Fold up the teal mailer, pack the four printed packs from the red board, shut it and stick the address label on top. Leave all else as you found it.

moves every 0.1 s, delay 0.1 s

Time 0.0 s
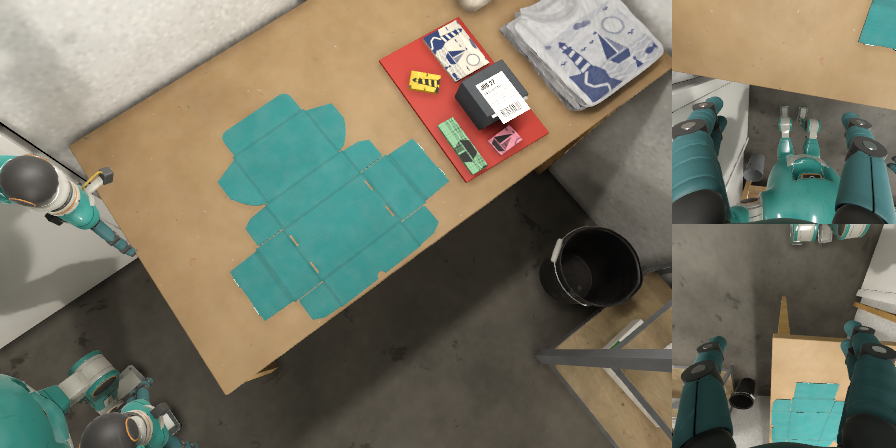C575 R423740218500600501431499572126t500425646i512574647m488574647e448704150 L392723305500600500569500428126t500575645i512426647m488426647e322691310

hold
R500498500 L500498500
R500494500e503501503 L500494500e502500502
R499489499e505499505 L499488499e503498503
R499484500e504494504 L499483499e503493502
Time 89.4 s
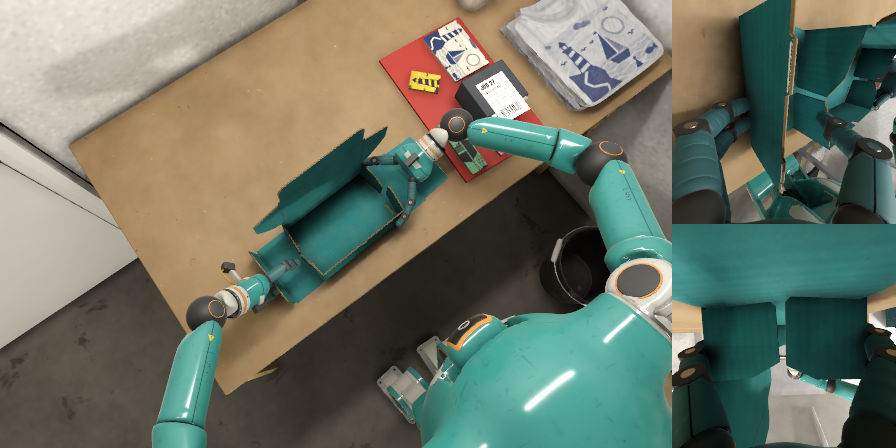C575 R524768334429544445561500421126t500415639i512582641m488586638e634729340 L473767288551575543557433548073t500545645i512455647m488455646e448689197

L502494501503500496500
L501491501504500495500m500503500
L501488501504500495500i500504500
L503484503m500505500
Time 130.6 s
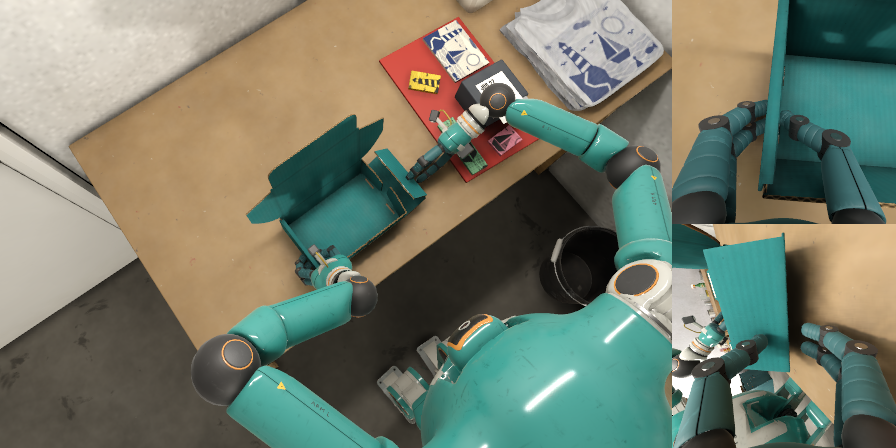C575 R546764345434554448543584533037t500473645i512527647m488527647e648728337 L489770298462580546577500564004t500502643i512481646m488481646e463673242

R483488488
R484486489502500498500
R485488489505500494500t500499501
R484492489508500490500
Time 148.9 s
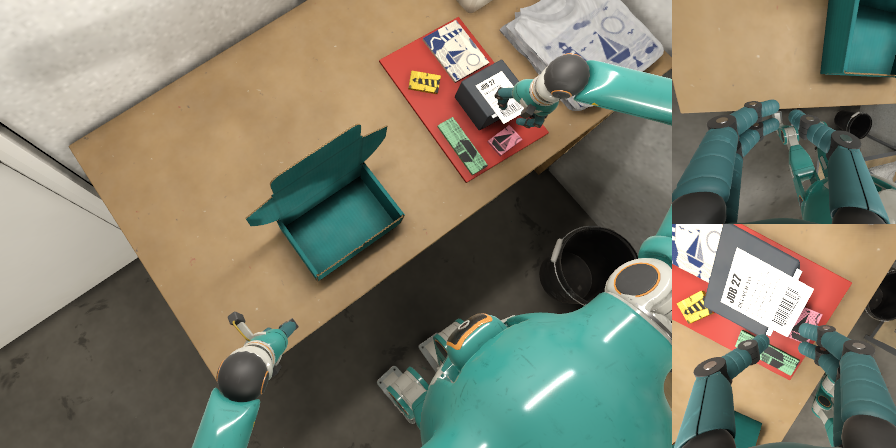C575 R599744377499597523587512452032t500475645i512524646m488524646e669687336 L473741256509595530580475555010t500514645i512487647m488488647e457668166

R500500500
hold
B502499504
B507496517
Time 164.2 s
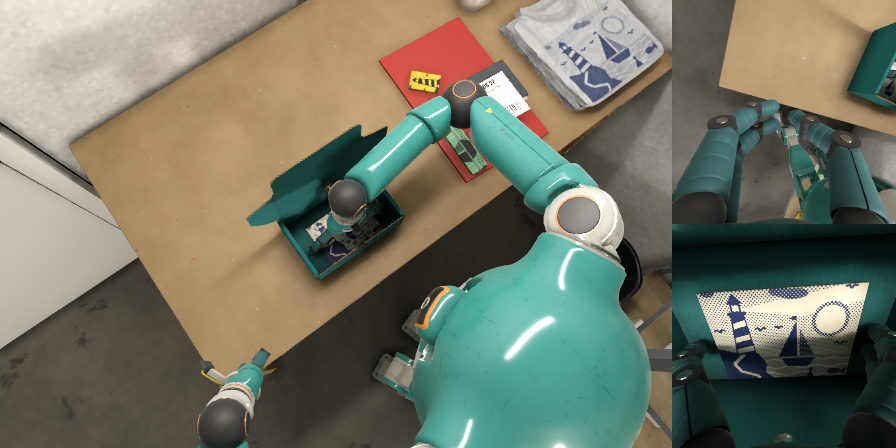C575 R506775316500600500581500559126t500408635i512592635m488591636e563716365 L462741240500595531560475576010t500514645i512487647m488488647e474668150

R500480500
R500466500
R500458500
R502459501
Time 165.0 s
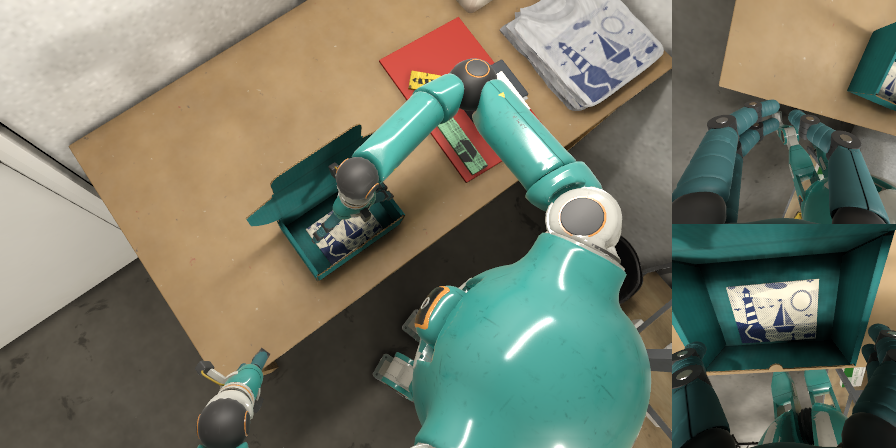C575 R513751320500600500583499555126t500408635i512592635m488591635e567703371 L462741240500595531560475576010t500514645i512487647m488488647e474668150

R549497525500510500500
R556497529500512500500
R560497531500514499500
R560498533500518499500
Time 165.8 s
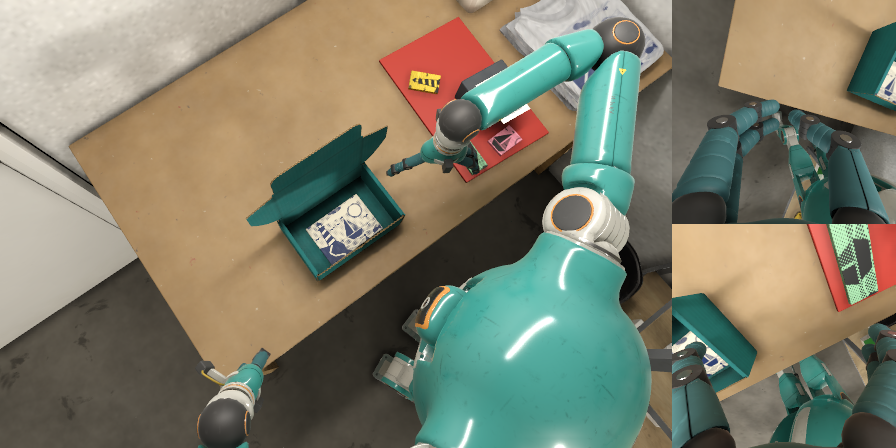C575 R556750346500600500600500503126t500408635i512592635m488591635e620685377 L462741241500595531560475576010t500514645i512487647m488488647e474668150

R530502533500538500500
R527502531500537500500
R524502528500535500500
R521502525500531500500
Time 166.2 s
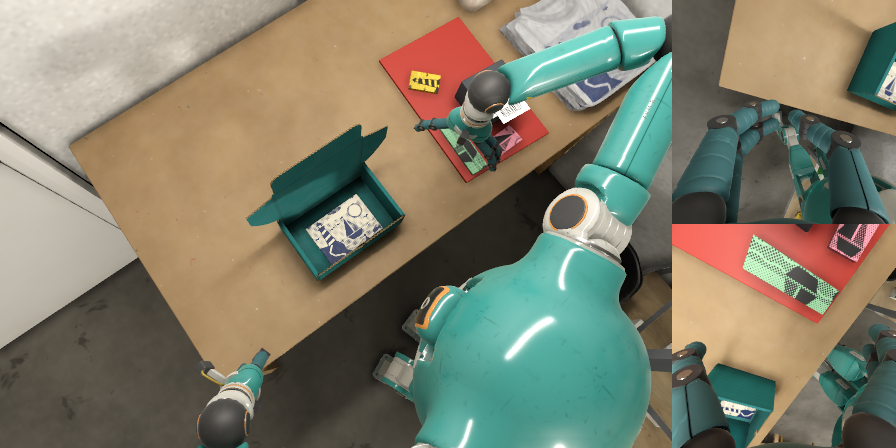C575 R569751360500600500586500449126t500408635i512592635m488591635e637665367 L462741240500595531560475576010t500514645i512487647m488488647e474668150

R518502522500526499500
R515501518500522499500e506492492
R512502514500518500500
R509506510500512500500
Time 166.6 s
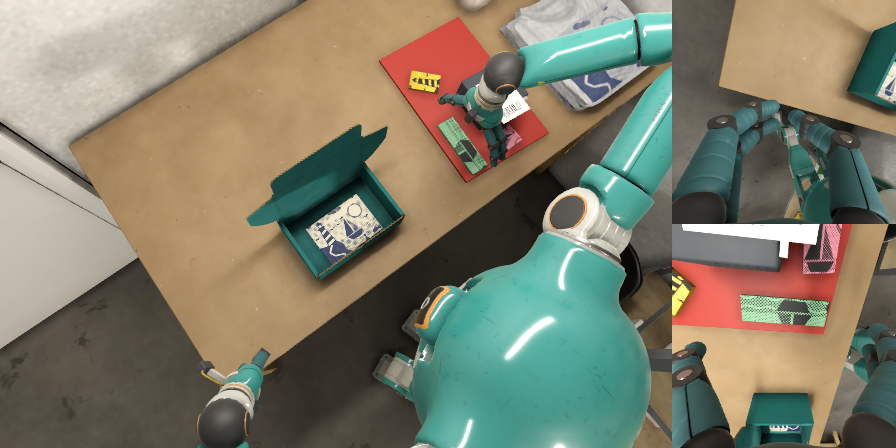C575 R576751369500600500558499419126t500408635i512592635m488591635e641657360 L462741241500595531560475576010t500514645i512487647m488488647e474668150

R506513506500507500500
R502514502500503500500
R500508501
R500502500
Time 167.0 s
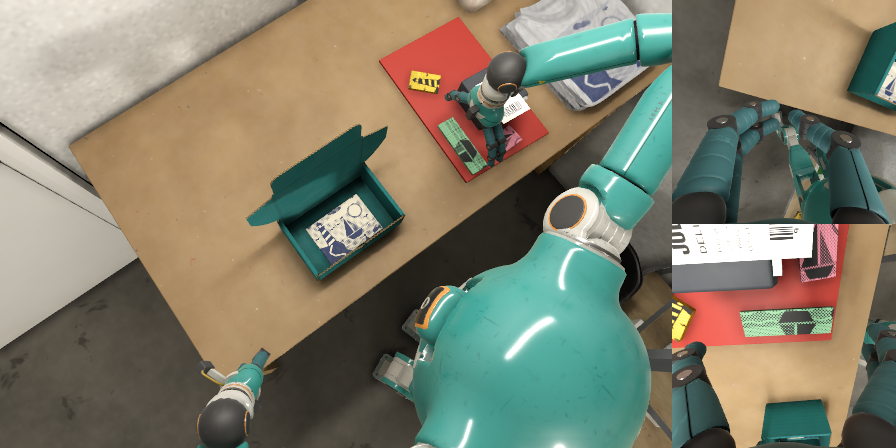C575 R578756371501600499553499415126t500408635i512592635m488591635e641658361 L462741241500595531560475576010t500514645i512487647m488488647e474668150

hold
hold
R499511500
R498522500
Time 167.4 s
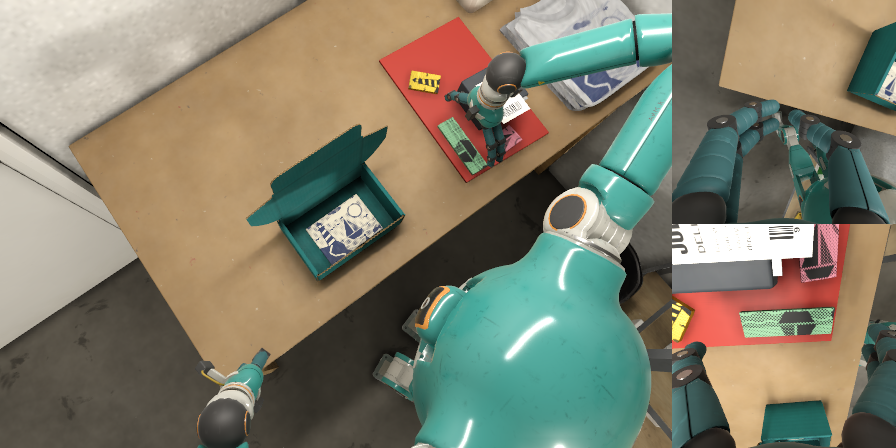C575 R578756371501600500553500415126t500408635i512592635m488591635e641658361 L462741240500595531560475576010t500514645i512487647m488488647e474668150

R497528500
R497529500
R498525500
R499520500
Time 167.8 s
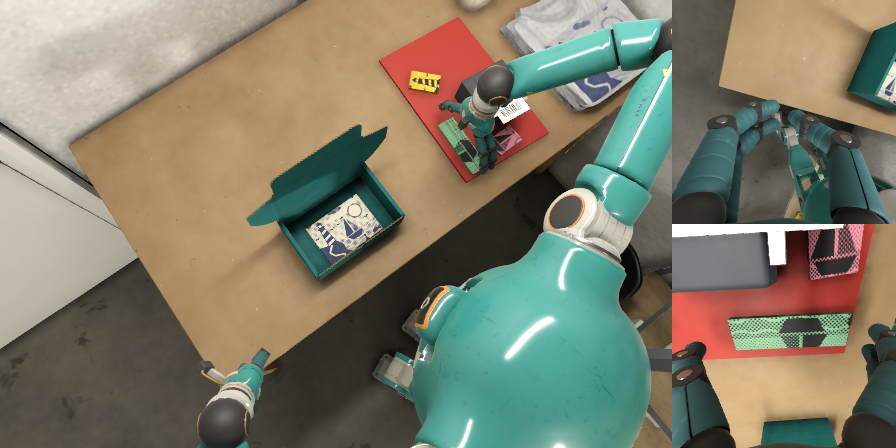C575 R577769371501600499553499415126t500408635i512592635m488591635e638666366 L462741241500595531560475576010t500514645i512487647m488488647e474668150

R500516500
R500514500
R500509500
hold
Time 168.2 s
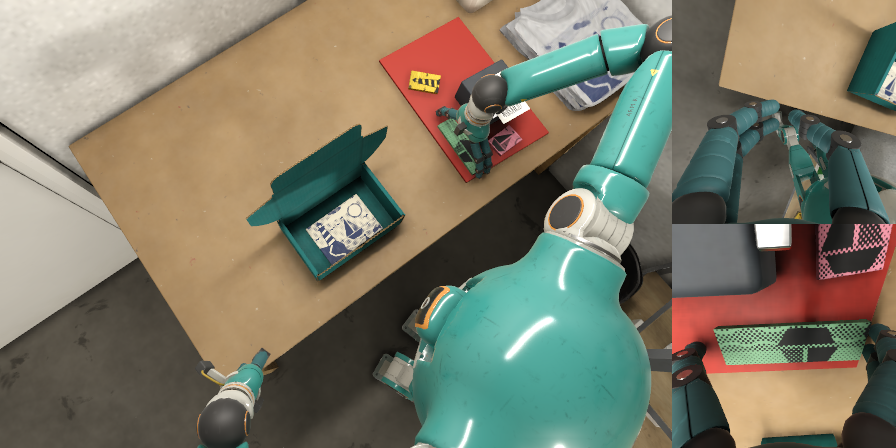C575 R577775371501600500553499415126t500407634i512592635m488592635e637672369 L462741240500595531560475576010t500514645i512487647m488488647e474668150

Ri500499501
Rm500499501
R500501500t500506504i500496503m500496502
R500496500t500507505m500496503
R500492500499500500500
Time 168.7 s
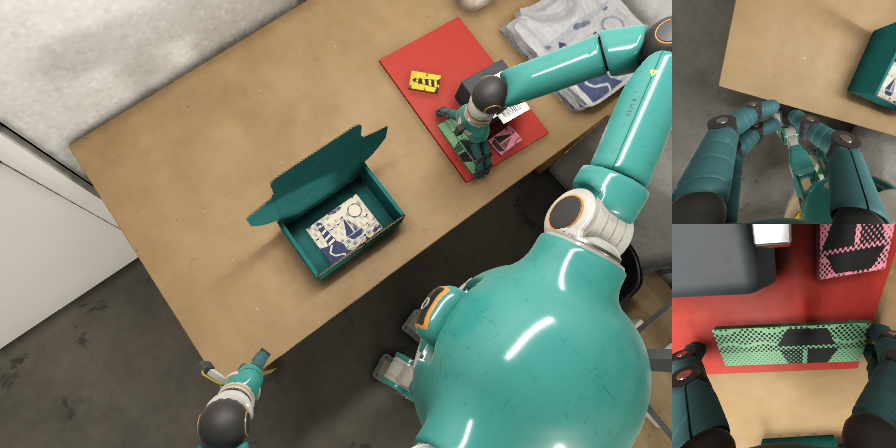C575 R577775371500600500553500415126t500408635i512592635m488591635e636672369 L462741240500595531560475576010t500514645i512487647m488488647e474668150

R500494500t500506504i500494504m500495503
Rt500506504i500494504m500495504
Rm500495504
Rt500505503i500499500m500496503
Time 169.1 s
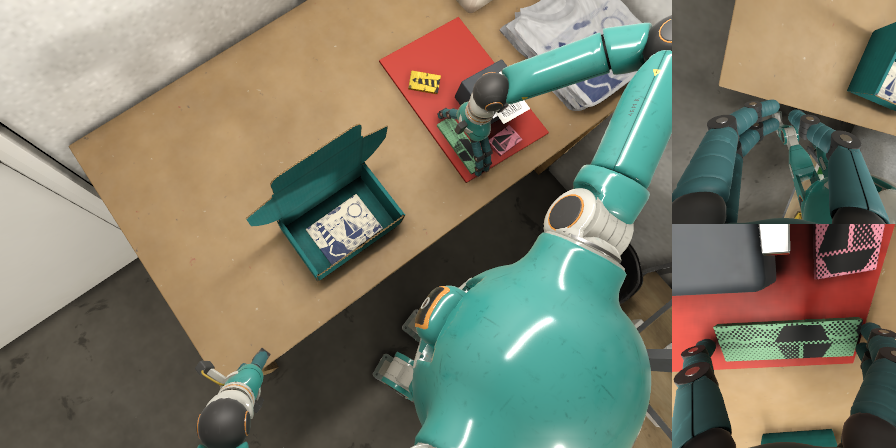C575 R577773371500600499553499415126t500416640i512586639m488586639e637671368 L462741240500595531560475576010t500514645i512487647m488488647e474668150

R500501500t500504502i500501499m500494503
R500502500t500504502m500493504
Rt500499500m500498501
Rt500503501i500498501m500496502
Rt500505502i500496502m500495502
hold
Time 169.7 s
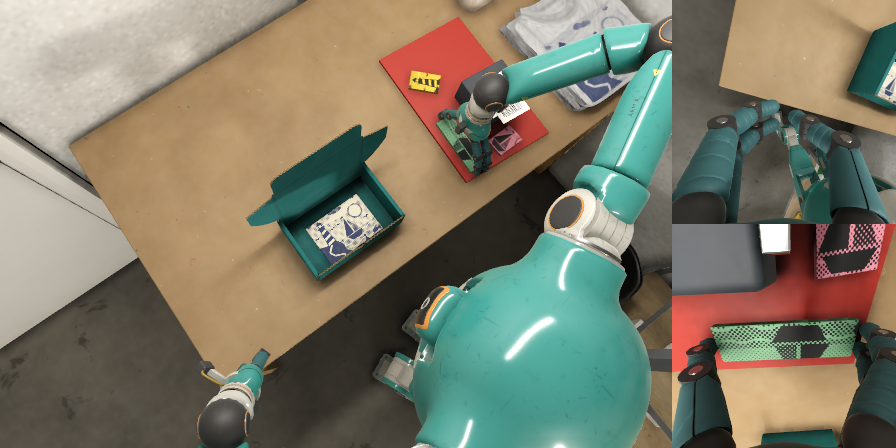C575 R577773371500600499553499415126t500418642i512584640m488583641e637671368 L462741240500595531560475576010t500514645i512487647m488488647e474668150

Rt500507503i500496502m500494503
R501503500502500500500t500511504i500494503m500491504
R501504500503500501500
R501504499t500510504m500490504
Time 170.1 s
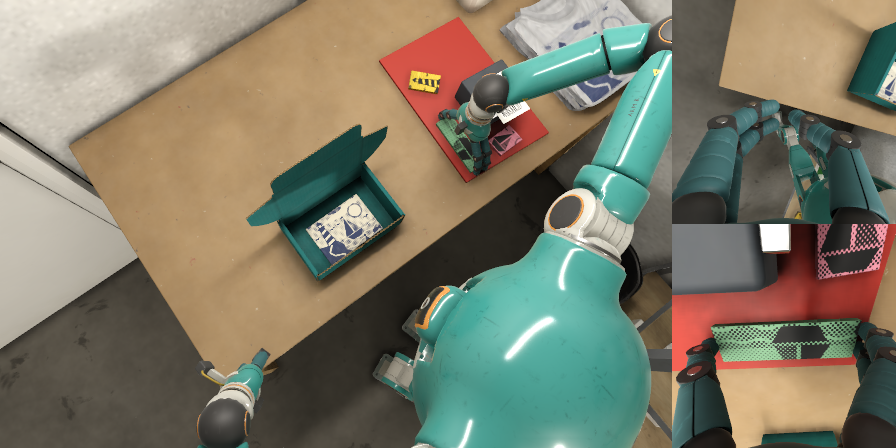C575 R577773371500600501553501415126t500420642i512584640m488583641e637671368 L462741240500595531560475576010t500514645i512487647m488488647e474668150

R501504499501500501500i500493503m500489505
R501502500
R501500500
R500498500
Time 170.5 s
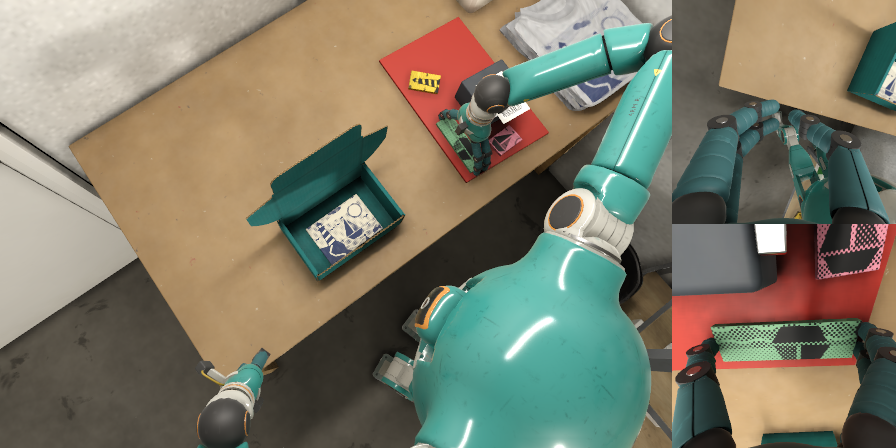C575 R577773371499600501553501415126t500420642i512583640m488583641e637670368 L462741240500595531560475576010t500514645i512487647m488488647e474668150

R500495500
R500492500
R500488500
R500480500
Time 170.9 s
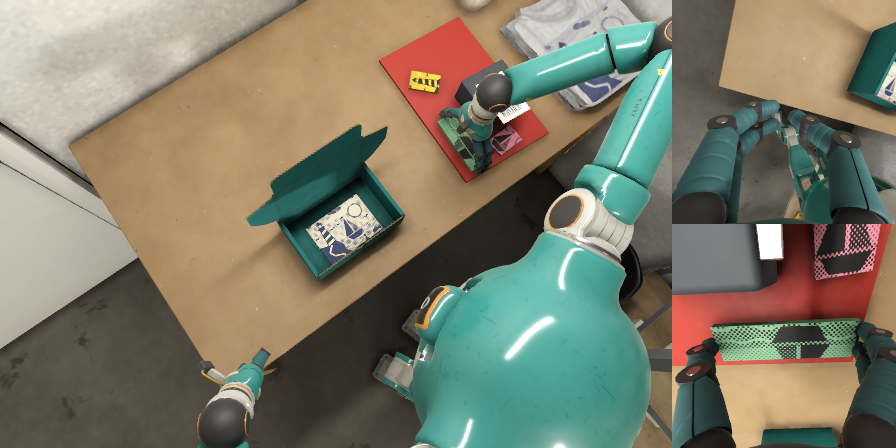C575 R577771371499600502553502415126t500420642i512583640m488583641e638669367 L462741241500595531560475576010t500514645i512487647m488488647e474668150

R499471499500499500500
R497469496500495500500
R494472492500490500500
R490480487500484500500
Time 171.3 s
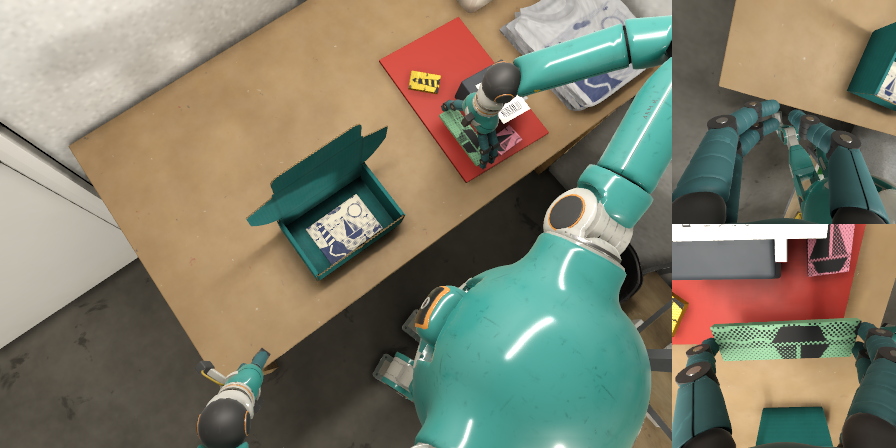C575 R576759370498600502557503418126t500420642i512583640m488583641e639661363 L462741240500595531560475576010t500514645i512487647m488488647e474668150

R486488483500479500500
R483493479500474500500
R480494476500470500500
R478494473500467500500
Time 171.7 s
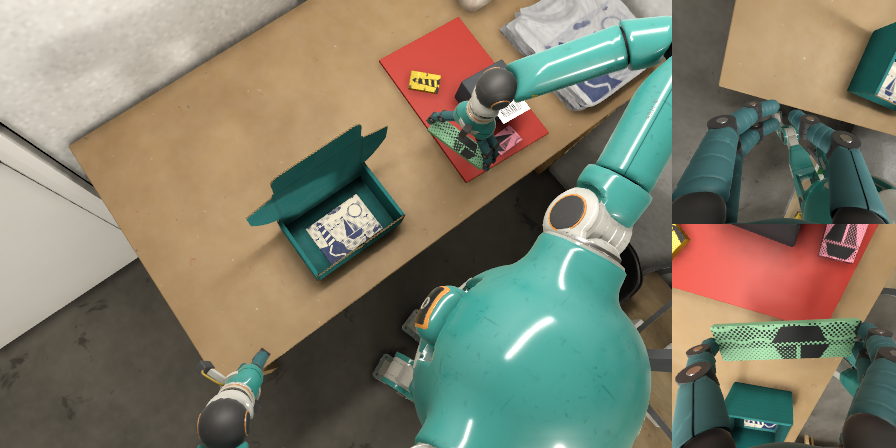C575 R569754362498600502582503442126t500420642i512583640m488583641e639662364 L462741240500595531560475576010t500514645i512487647m488488647e474668150

R476495470500465500500
R473495469500464500500
R469495469500464500500e464540523 Le500499500
R464495467500465500500e449543521
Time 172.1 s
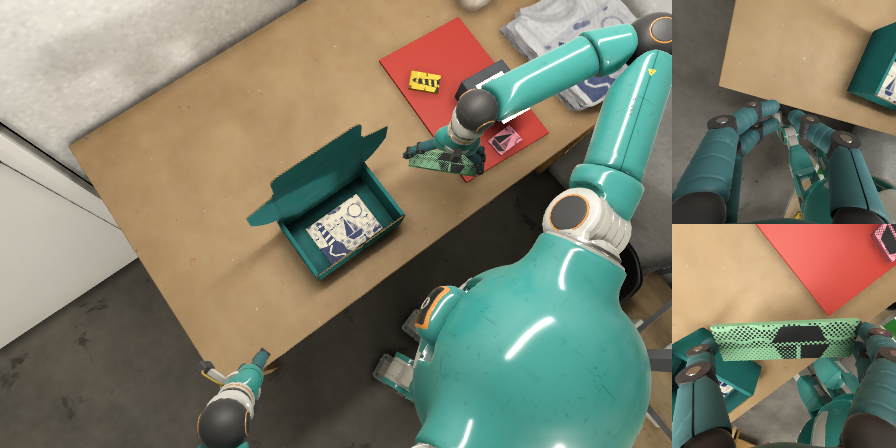C575 R558751349497600500600503492126t500420642i512583640m488583641e631675372 L462741240500595531560475576010t500514645i512487647m488488647e474668150

R458496466500468500500e438545518
R450499466500474500500e426543511
R444501466500479500500e419536501
R441503468500484500500e421528492
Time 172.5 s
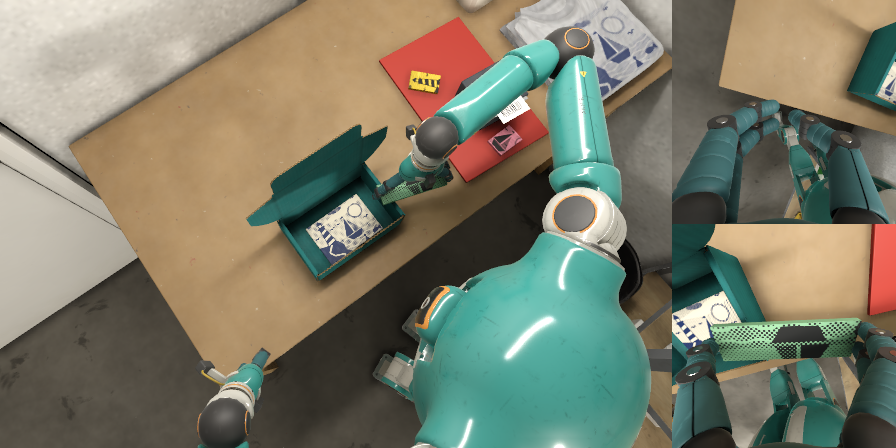C575 R539750334498600500593502537126t500420642i512583640m488583641e604694379 L462741241500595531560475576010t500514645i512487647m488488647e474668150

R442503470500487500500e428520485
R448503473500489501500e440513482
R456502477500491501500e453507482
R466502483499494501500
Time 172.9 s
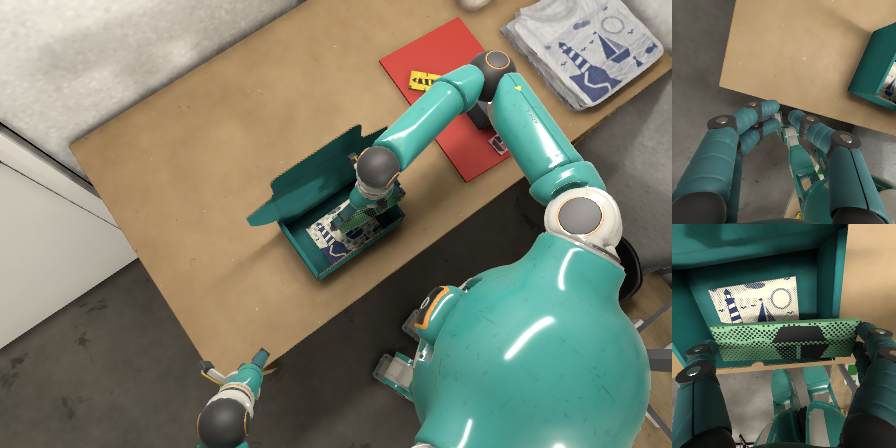C575 R515751321498600499584502554126t500420642i512583640m488583641e572703373 L462741240500595531560475576010t500514645i512487647m488488647e474668150

R476501488499496501500
R487501493500497501500
hold
hold
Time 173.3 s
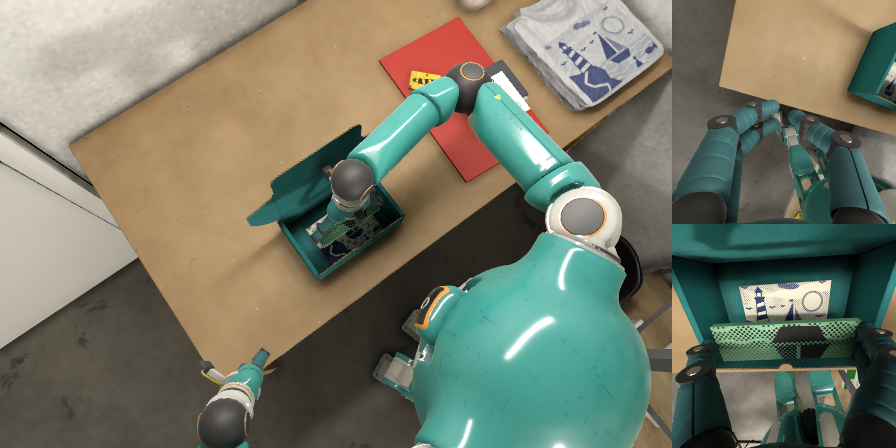C575 R506752316498600499581502559126t500420642i512583640m488583641e561705368 L462741240500595531560475576010t500514645i512487647m488488647e474668150

hold
R501511501
R501523501t500511505i500494503m500491504
R501531500
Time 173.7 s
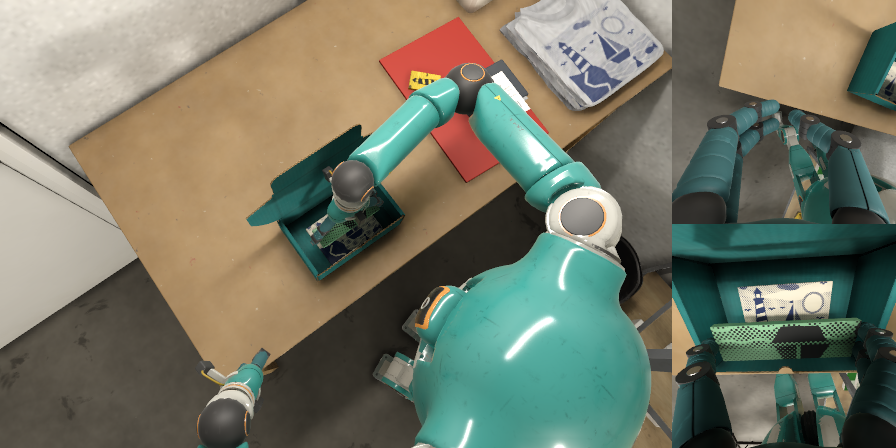C575 R506755317498600499581502559126t500420642i512583640m488583641e562705368 L462741240500595531560475576010t500514645i512487647m488488647e474667150

R500532500
R500529500
R500523500
R500518500
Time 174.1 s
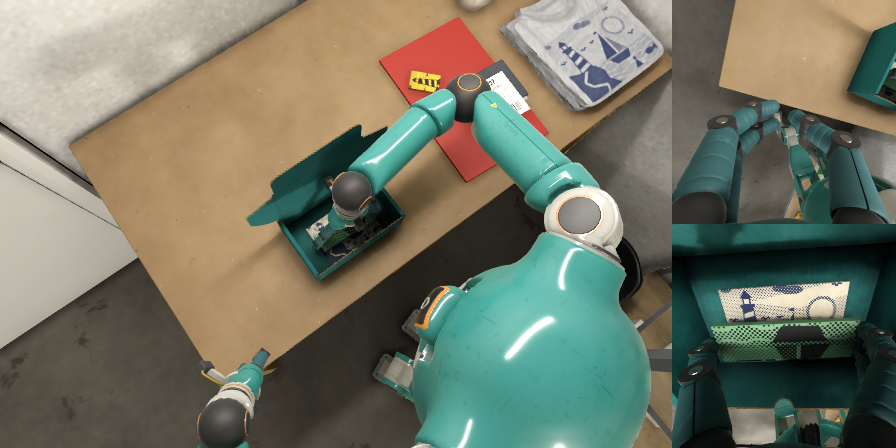C575 R506768317498600499581502559126t500420643i512583640m488583641e564713367 L462741240500595531560475576010t500514645i512487647m488488647e474668150

R500514500
R500508500
hold
hold
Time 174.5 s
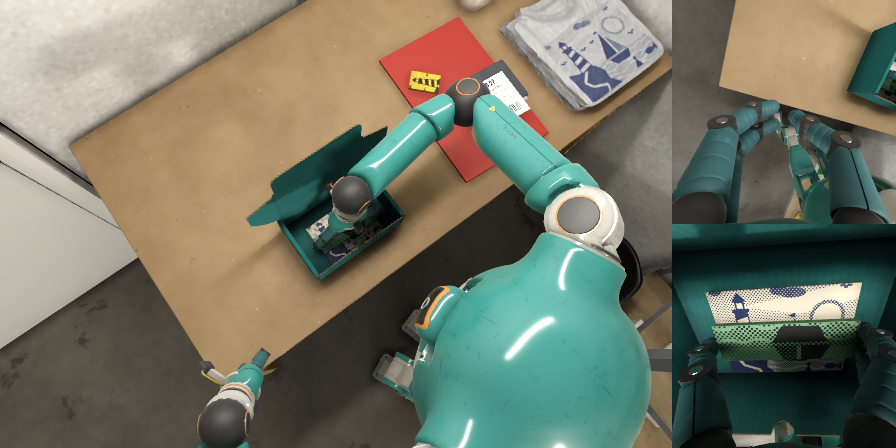C575 R506773317498600499581502559126t500420643i512583640m488583641e564715366 L462741240500595531560475576010t500514645i512487647m488488647e474667150

R500500500
hold
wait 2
R500500500500500500500
hold
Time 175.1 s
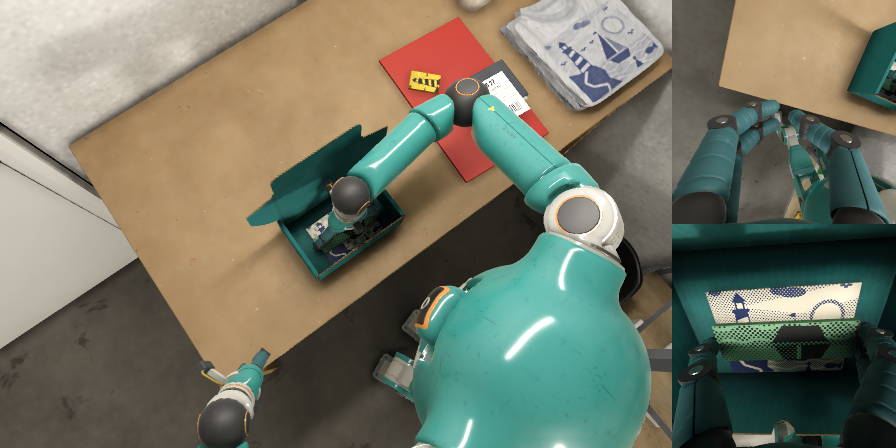C575 R506772317498600499581502559126t500420643i512583640m488583641e564715366 L462741240500595531560475576010t500514645i512487647m488488647e474668150

hold
Rt500509504m500489505
Rt500506502i500495502m500493503
R500501500t500502501i500499501m500498501
R501502500t500499499i500501499m500501499
R501502500t500498499i500503498m500503498
R500502500t500497498i500504497m500503497
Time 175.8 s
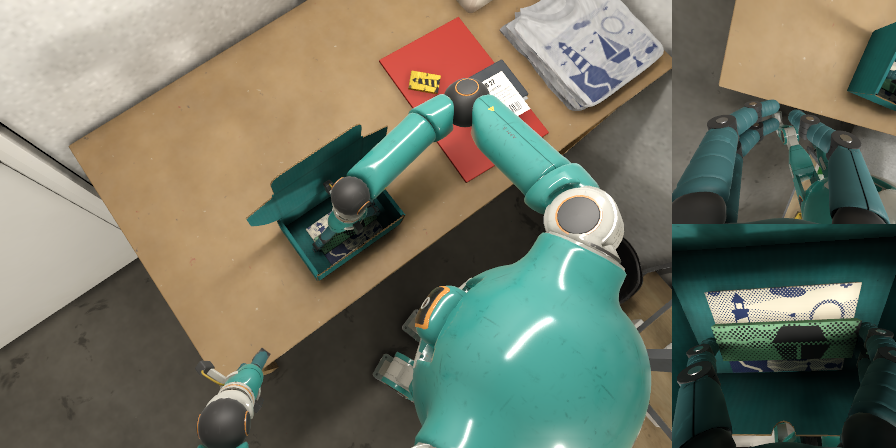C575 R506773317499600499581501559126t500419642i512584640m488584641e564715366 L462741240500595531560475576010t500514645i512487647m488488647e474667150

R500501500499501501500t500495497i500505497m500504497
R500500500t500493495i500504497
R500499500500500500500i500501499
Rt500496497
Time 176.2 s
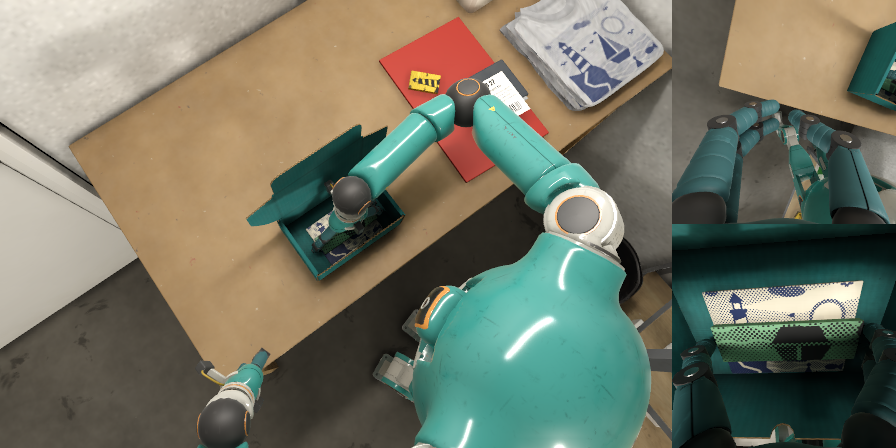C575 R507773317498600499581502558126t500414639i512589637m488588638e565716366 L462741240500595531560475576010t500514645i512487647m488488647e474668150

hold
Ri500501500
hold
R500498500
R500486500
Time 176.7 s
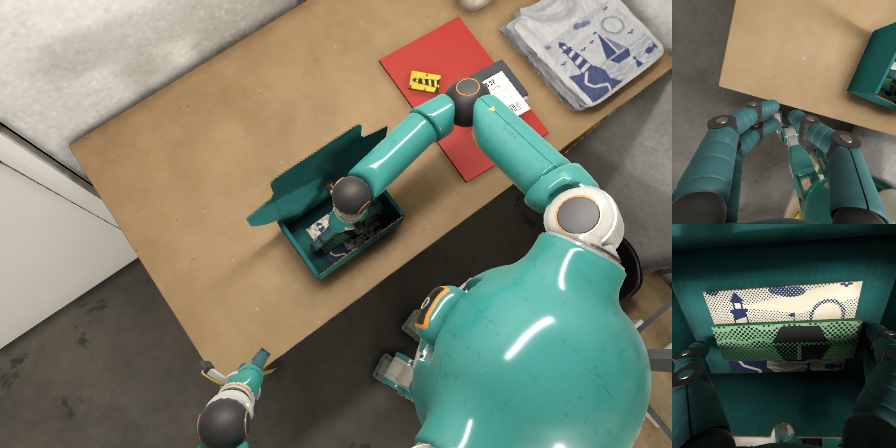C575 R507773317498600499581502559126t500410636i512590636m488589637e564716366 L462741240500595531560475576010t500514645i512487647m488488647e474668150

R500473500
R500464500
R500461500
R500466500
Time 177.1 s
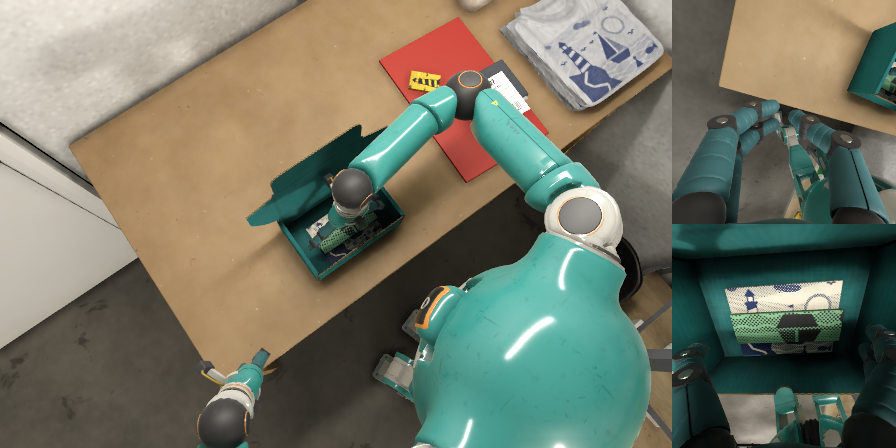C575 R506760317498600499581502559126t500410636i512590636m488589637e563711367 L462741240500595531560475576010t500514645i512487647m488488647e474668150

R500476500
R500488500
hold
R500500500
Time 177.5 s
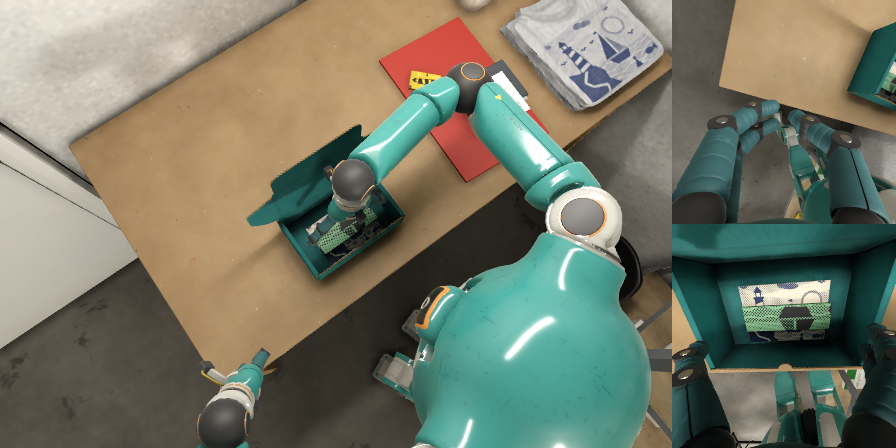C575 R507752317498600499581502559126t500410636i512590636m488589637e562705368 L462741240500595531560475576010t500514645i512487647m488488647e474668150

hold
R503500501t500505504i500495504m500495504
R513500507500499500500t500512508i500488508m500488508
R526499514500497500500t500512508i500487508m500488508
R538498519500496500500t500513506i500487507m500487506
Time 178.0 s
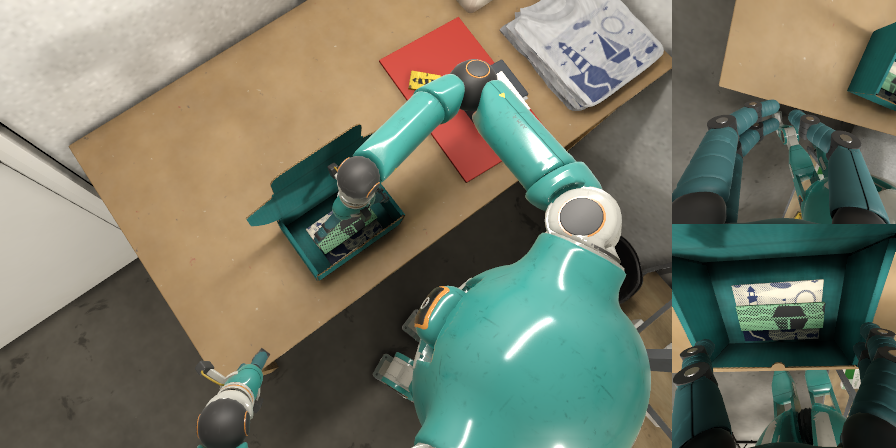C575 R510752319498600499580502560126t500417641i512584641m488583642e564705369 L462741240500595531560475576010t500514645i512487647m488488647e474668150

R547497523500496500500t500511503i500488504m500487503
R554497527500495500500i500489503m500488502
R558497530500494499500i500489501m500488501
R556498535500492499500i500487500m500487500
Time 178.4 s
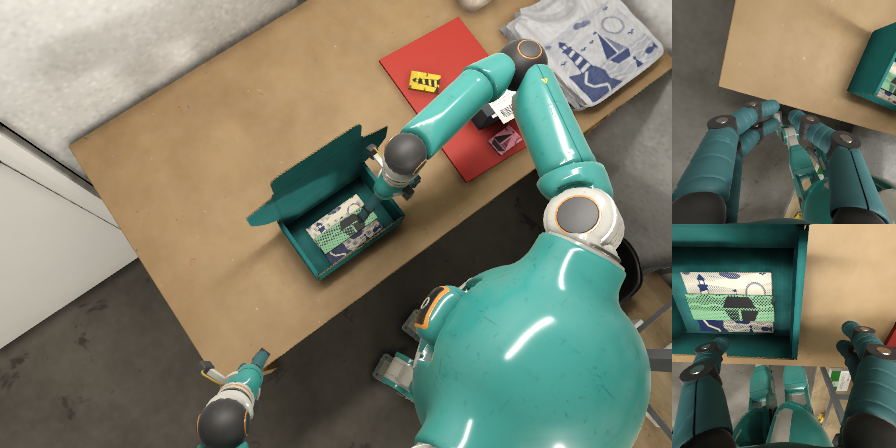C575 R532750330498600499576502565121t500430645i512569647m488567646e586701377 L462741241500595531560475576010t500514645i512487647m488488647e474668150

R550498541500491499500t500503500i500489500m500488500
R538499550501489499500t500510500i500489500m500488500
R526500557501487500500t500511500i500488500m500488500
R515501562501486500500t500510500i500488500m500488500
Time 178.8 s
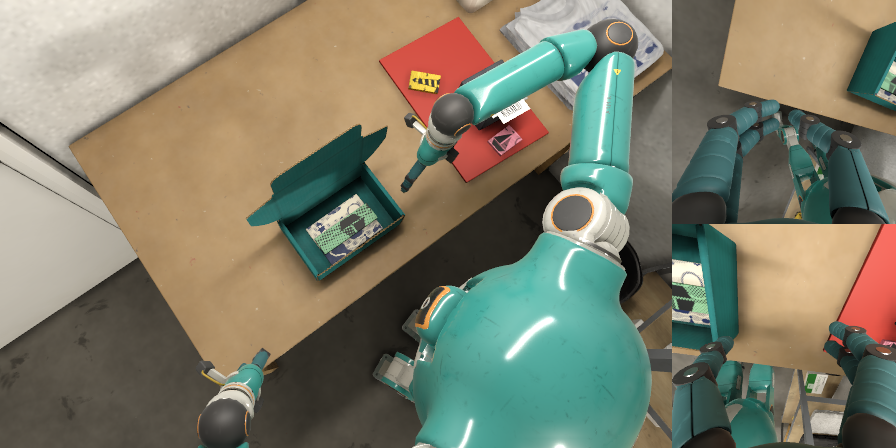C575 R551750349499600499565502576101t500436646i512555647m488553647e618686377 L462741240500595531560475576010t500514645i512487647m488488647e474667150

R508502565502485499500t500509500i500488500m500490500
R504503566502484499500t500509500i500495500m500495500
R504503567502484500500t500509500i500495500m500496500
R504502566502484500500t500510500i500497500m500498500e497501502
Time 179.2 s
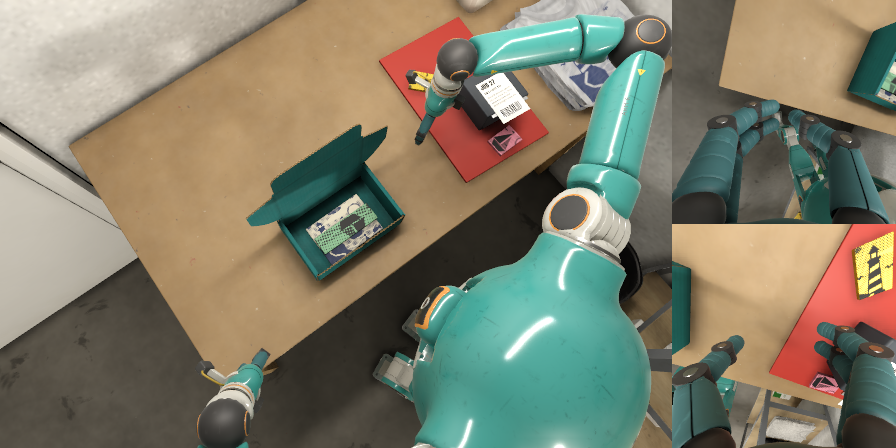C575 R554751378500600499546501589079t500447646i512544647m488542647e628679374 L462741240500595531560475576010t500514645i512487647m488488647e474668150

R504502563502484499500t500510500i500497500
R503502557502486499500t500501500i500497500m500496500
R503503548501488500500t500501500i500499500m500499500
R502503537501490500500t500501500i500499500m500499500
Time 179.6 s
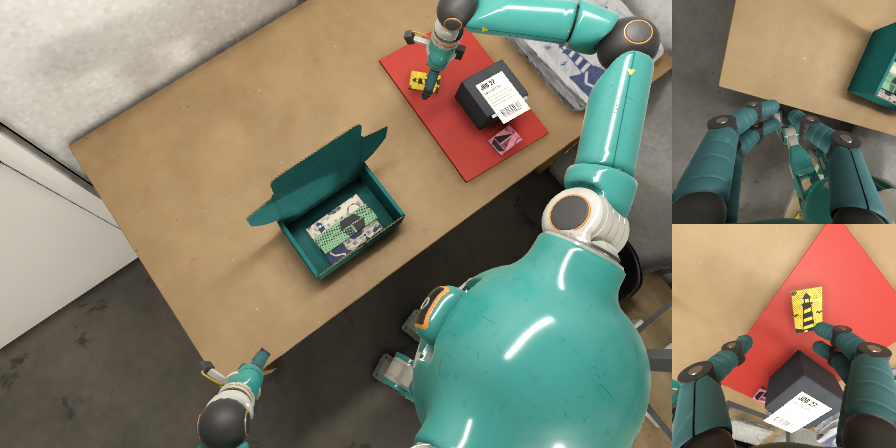C575 R556752406500600500524500597068t500455646i512541647m488539647e624684376 L462741240500595531560475576010t500514645i512487647m488488647e474668150

R501505527501493500500t500507500i500496500m500497500
R500510515501496500500t500503500i500500499m500501500
R500514506t500503500i500497500m500498500
R500510501t500499500i500502500m500502500
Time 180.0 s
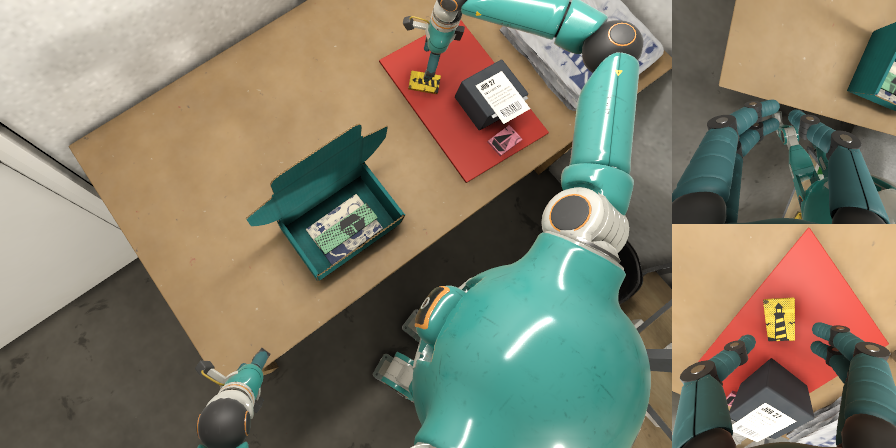C575 R556756414500600500518500598062t500459646i512539646m488539647e620687377 L462741240500595531560475576010t500514645i512487647m488488647e474668150

hold
hold
R500500500
R500503499
R500514496
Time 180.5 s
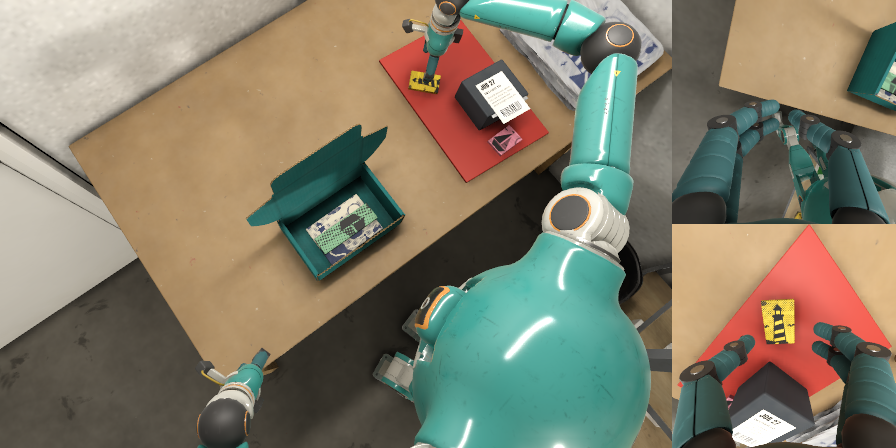C575 R556757414500600501518499598064t500458646i512540647m488540647e620688377 L462741240500595531560475576010t500514645i512487647m488488647e474668150

R500525493501500499500
R499528493
R499525496
R500521498
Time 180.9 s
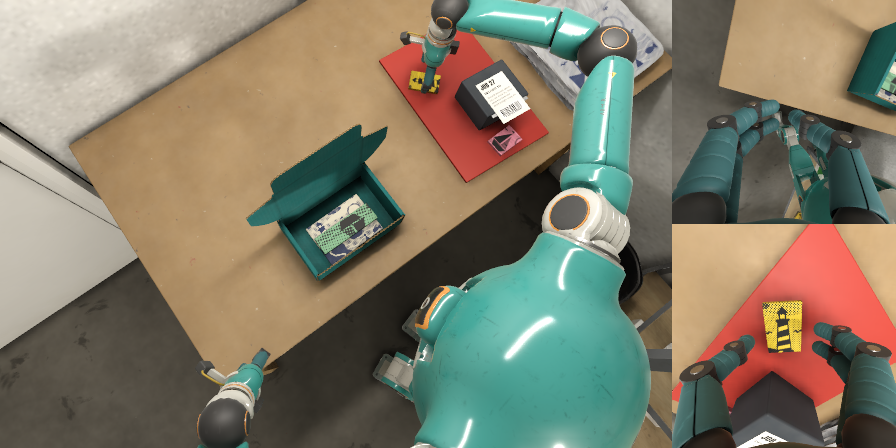C575 R556765412501600502517498598064t500458646i512540647m488540647e620691377 L462741240500595531560475576010t500514645i512487647m488488647e474668150

R500517500
R501510500
R500504500
hold
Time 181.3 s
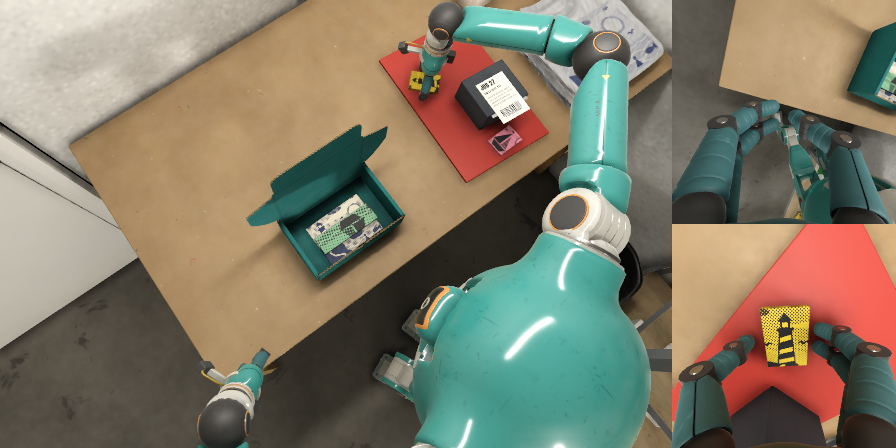C575 R556772411500600502518498598065t500458646i512540647m488540647e620694377 L462741240500595531560475576010t500514645i512487647m488488647e474668150

hold
R500501500t500505500i500495500m500495500
R500499500
Ri500495500
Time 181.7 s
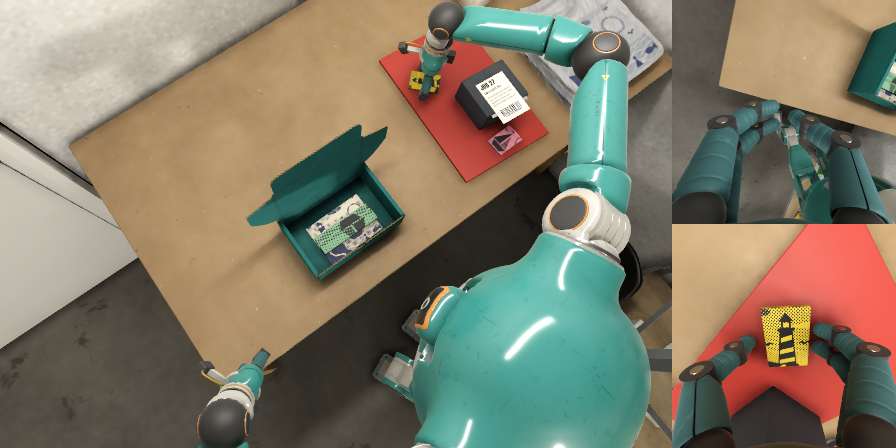C575 R556772411501600501517499598062t500459646i512539647m488538647e620694377 L462741240500595531560475576010t500514645i512487647m488488647e474668150

Rt500505500i500495500m500495500
Rt500505500i500495500m500495500
Rt500505500i500495500m500495500
R500501500t500505500i500495500m500495500
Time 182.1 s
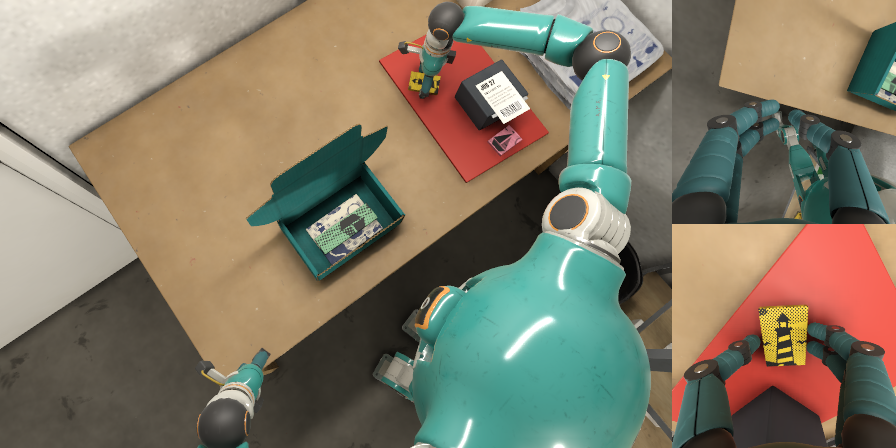C575 R556772411501600502518498598050t500465646i512533647m488533647e620694377 L462741240500595531560475576010t500514645i512487647m488488647e474668150

R500502500t500505500i500495500m500495500
R500503500t500501500i500499500m500499500
Rt500505499i500497499m500497499
Rt500508498i500495499m500495499
Rt500511498i500493499m500493499
Rt500511498i500493499m500493499
Ri500492498m500492498
Rt500512497i500491498m500491498
R500501501
R500498501
R500494500
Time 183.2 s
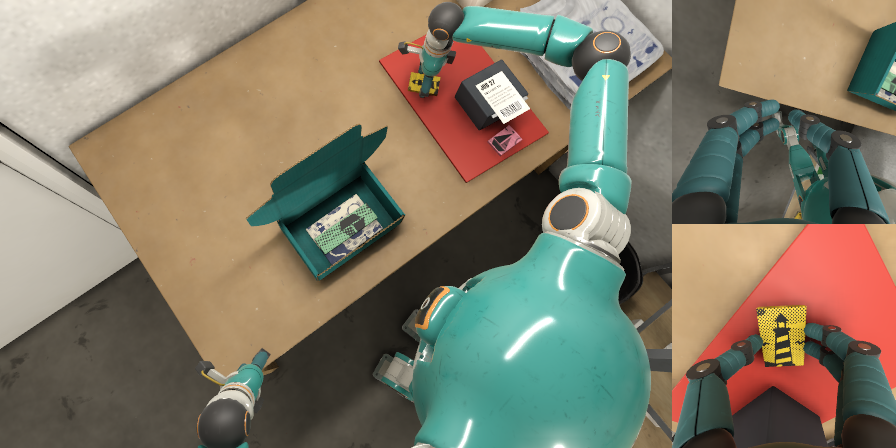C575 R556772411501600502518498598045t500468645i512530646m488530646e620694377 L462741240500595531560475576010t500514645i512487647m488488647e474668150

R500488500
R500479500
R500471498500501500500
R500470493500502500500
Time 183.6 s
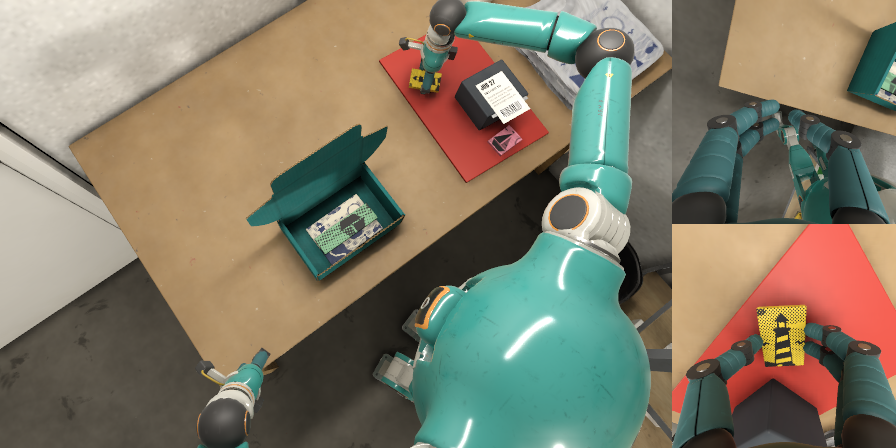C575 R556766411501600502518498598045t500468645i512530646m488530646e620691377 L462741241500595531560475576010t500514645i512487647m488488647e474668150

R499473485500504500500
R498482472500507500500
R497491460499510500500
R497494447499513500500
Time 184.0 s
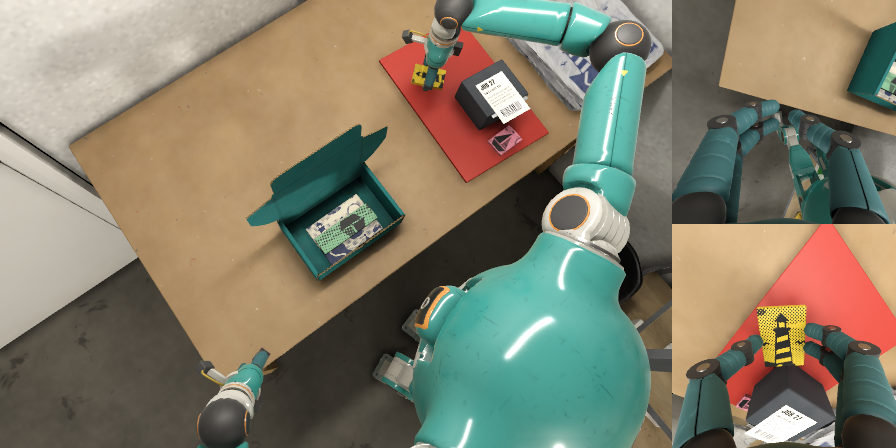C575 R555755404501600503524497597045t500468645i512530646m488530646e624685376 L462741241500595531560475576010t500514645i512487647m488488647e474668150

R496494438499515500500
R496494432499516500500
R495495430499517500500
R495494430499518500500
